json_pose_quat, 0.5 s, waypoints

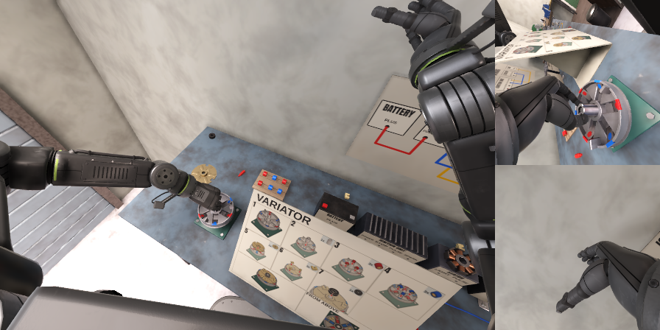R 541 -182 588, 77 61 17, 61 -79 4, 81, tips 13 -10 103, 18 89 104, 3 90 105, -11 90 102, -24 88 86. L 406 149 103, 37 -13 -92, 38 93 2, 9, tips 12 -24 104, 13 -54 105, 5 -38 53, -8 -36 47, -18 -35 42. Base. Camera 129 9 674, 62 7 -78, 12 -99 0
{"right": {"position": [0.541, -0.182, 0.588], "rotation": [0.237, -0.604, -0.223, -0.728], "gripper": 0.081, "thumb": [0.013, -0.010, 0.103], "index": [0.018, 0.089, 0.104], "middle": [0.003, 0.090, 0.105], "ring": [-0.011, 0.090, 0.102], "little": [-0.024, 0.088, 0.086]}, "left": {"position": [0.406, 0.149, 0.103], "rotation": [0.197, 0.191, 0.961, -0.031], "gripper": 0.009, "thumb": [0.012, -0.024, 0.104], "index": [0.013, -0.054, 0.105], "middle": [0.005, -0.038, 0.053], "ring": [-0.008, -0.036, 0.047], "little": [-0.018, -0.035, 0.042]}, "base": [0.000, 0.000, 0.000]}

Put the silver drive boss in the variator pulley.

{"right": {"position": [0.540, -0.181, 0.588], "rotation": [0.237, -0.603, -0.223, -0.728]}, "left": {"position": [0.406, 0.150, 0.084], "rotation": [0.198, 0.190, 0.961, -0.030], "gripper": 0.000, "thumb": [0.013, -0.041, 0.099], "index": [0.015, -0.036, 0.099], "ring": [-0.008, -0.035, 0.048]}, "base": [0.000, 0.000, 0.001]}
